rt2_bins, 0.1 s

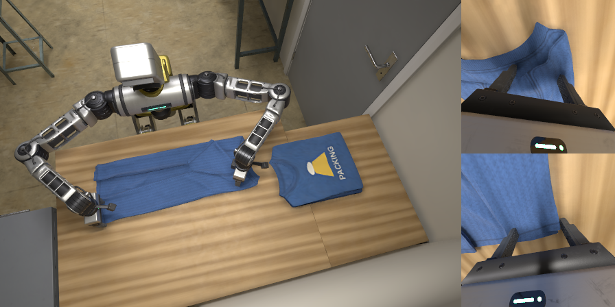R 441 -302 16, 0 1 -100, 100 0 0, 85. L 407 282 15, 1 -2 -100, 85 -53 2, 83. Base. Camera 770 114 1223, -36 11 -93, 24 97 3

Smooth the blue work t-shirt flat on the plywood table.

0 128 128 128 128 128 128 59 129 128 128 128 128 130 54 128 128 128
